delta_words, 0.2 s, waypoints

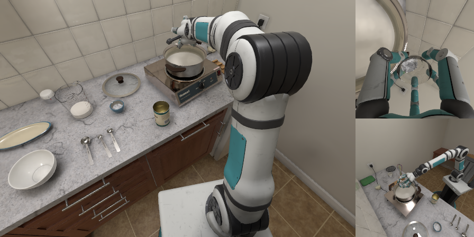R 35 363 830, -15 46 88, 51 -72 47, 61, tips 0 -39 147, 37 -12 146, 23 31 146, -23 30 147, -37 -12 146. Base. Camera 642, 0 79 62, 100 0 0

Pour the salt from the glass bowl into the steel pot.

R up 4 near 6 tipaway 10 tipleft 2 close 15t500512496i484503495m489488495r510486494l513506495 B500500500
